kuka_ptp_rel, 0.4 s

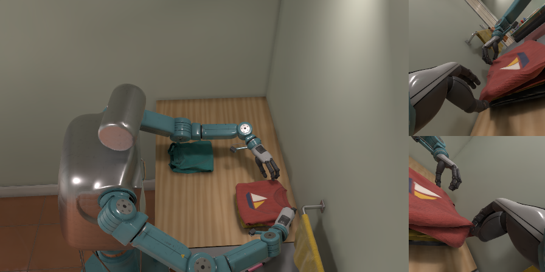R joints 67 32 -63 60 126 -26 -70, 702 -138 855, 39 42 -82, 55 61 57, 0, tips 16 42 122, 21 57 124, 5 57 123. L joints 60 12 -23 48 90 -57 -73, 683 78 857, 26 -50 -83, -38 73 -56, 44, tips 15 -17 124, 21 -76 125, 4 -76 125. Torso joints 245. Base. Camera 232 -998 2220, 11 70 -71, 99 -14 2

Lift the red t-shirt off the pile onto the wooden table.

R: PTP_REL {A1 0.00, A2 -0.03, A3 0.02, A4 -0.06, A5 0.01, A6 -0.03, A7 -0.04}
L: PTP_REL {A1 0.23, A2 1.29, A3 -2.98, A4 3.98, A5 -3.35, A6 -1.42, A7 6.15}
L: GRIP(42.2)
L: SET_index({index_x 0.0, index_y 1.1, index_z 0.0})
L: SET_middle({middle_x 0.0, middle_y 1.1, middle_z 0.0})
